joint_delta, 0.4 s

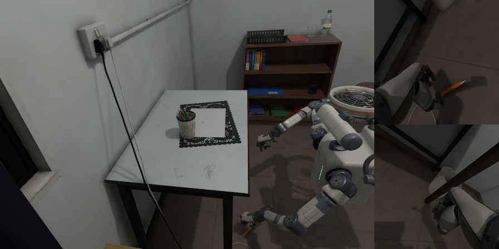R joints 51 103 -67 136 49 -54 67, 350 -336 370, 0 0 -100, 97 -26 0, 0, tips 21 44 80, 17 48 124, 6 43 74, -10 40 66, -22 39 60. L joints 44 21 -100 66 5 -29 64, 436 51 54, 7 11 -99, -83 56 0, 18, tips 17 -24 106, 17 -70 107, 6 -44 75, -10 -40 66, -22 -39 60. Torso joints 9. Camera 499 1003 1439, 22 -82 -53, -97 -21 -9

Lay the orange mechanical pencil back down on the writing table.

Rt500500500i500501500m500500500r500500500l500499500 L430408543300421597528501t500500500i500501500m500500500r500500500l500500500
